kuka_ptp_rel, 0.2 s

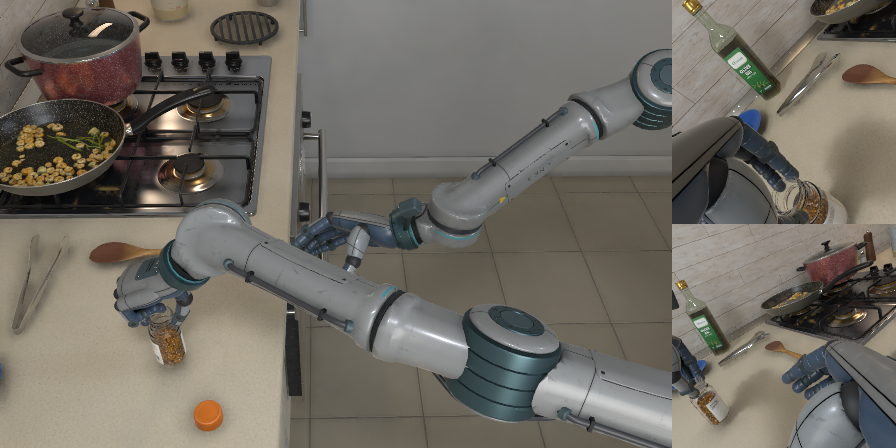R joints 107 5 60 80 23 34 -23, 658 203 119, 24 83 -51, 96 -28 0, 80, tips 15 0 122, 21 95 121, 4 95 122, -12 95 120, -28 95 102. L joints 102 27 60 28 82 62 -167, 779 388 105, 3 0 -100, -90 -43 -3, 26, tips 15 -24 122, 24 -64 123, 6 -65 123, -8 -29 66, -17 -31 57. Torso joints 800. Camera 255 702 810, 42 -59 -69, -81 -59 1

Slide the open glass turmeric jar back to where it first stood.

R: PTP_REL {A1 0.04, A2 -0.04, A3 0.00, A4 0.04, A5 -0.02, A6 0.09, A7 0.00}
R: GRIP(80.7)
L: PTP_REL {A1 -2.61, A2 -2.43, A3 1.47, A4 -6.14, A5 1.76, A6 -0.42, A7 -3.65}
L: GRIP(10.7)
